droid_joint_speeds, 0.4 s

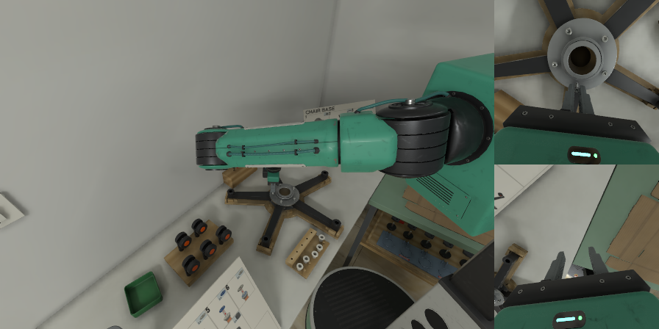R joints 73 47 -107 115 -115 69 102, 452 -207 167, 0 0 -100, -45 -89 0, 47. L joints 69 54 -110 100 68 -57 -58, 494 323 92, 0 0 -100, -92 39 0, 10. Torso joints 807. Base. Camera -168 610 852, 74 -19 -65, -30 -95 -5

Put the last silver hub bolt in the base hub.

[0.00, 0.00, 0.00, 0.00, 0.00, 0.00, 0.00, 0.57, -0.04, -0.03, 0.00, -0.05, -0.02, 0.04, 0.00, 1.00, 0.000, 0.000, 0.000, 0.000]
